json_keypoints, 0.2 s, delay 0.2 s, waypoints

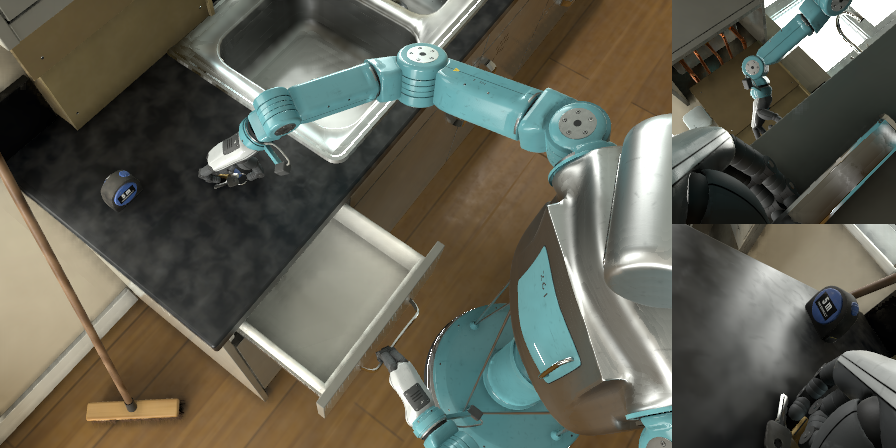R 667 -370 910, 0 0 -100, 100 -3 0, 34, tips 15 13 110, 15 80 110, 6 44 74. L 411 4 794, 32 -62 -72, -35 63 -70, 4, tips 17 -38 123, 23 -60 125, 9 -53 124. Camera 542 221 1931, -6 -42 -91, -99 13 0
{"right": {"points": [667.3, -370.6, 1029.7, 640.7, -369.6, 909.7, 694.3, -371.2, 909.7], "thumb": [15.1, 13.3, 109.5], "index": [15.4, 80.3, 110.3], "middle": [6.2, 43.5, 74.5]}, "left": {"points": [372.2, 77.8, 880.1, 406.8, 11.2, 785.7, 415.2, -3.9, 802.5], "thumb": [17.1, -37.8, 123.1], "index": [23.5, -60.4, 125.4], "middle": [8.7, -53.5, 124.5]}}

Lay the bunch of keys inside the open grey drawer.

{"right": {"points": [667.5, -370.3, 1027.6, 644.1, -369.6, 907.6, 691.0, -371.1, 907.7], "thumb": [16.1, 18.3, 106.5], "index": [16.4, 75.3, 107.3], "middle": [6.2, 43.3, 74.4]}, "left": {"points": [369.5, 78.4, 878.4, 406.0, 9.3, 786.9, 412.6, -3.2, 801.1], "thumb": [8.7, -59.6, 113.2], "index": [20.3, -41.3, 116.9], "middle": [4.7, -39.7, 115.6]}}
